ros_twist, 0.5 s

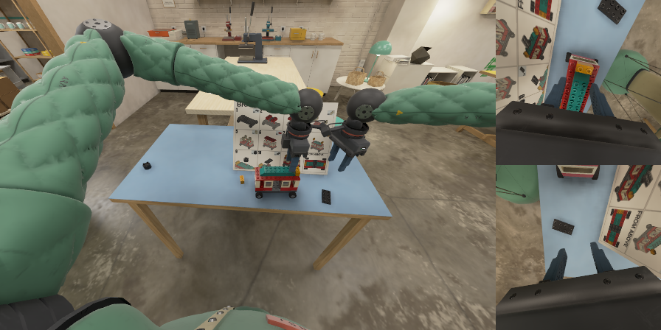R 606 -263 140, 0 0 -100, 93 37 0, 45. L 587 -101 141, 0 1 -100, -99 -12 0, 45. Base. Head 6 43. Camera 144 3 541, 72 8 -69, 11 -99 -1

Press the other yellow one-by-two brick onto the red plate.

right_twist: {linear: {x: 0.000, y: 0.140, z: 0.061}, angular: {x: 0.00, y: 0.00, z: 1.11}}
right_gripper: {position: 0.045}
left_twist: {linear: {x: 0.025, y: 0.257, z: 0.006}, angular: {x: -0.01, y: 0.00, z: 0.20}}
left_gripper: {position: 0.045}
cmd_vel: {linear: {x: 0.000, y: 0.000}, angular: {z: -0.002}}
head: {pan: 0.00, tilt: 0.00}
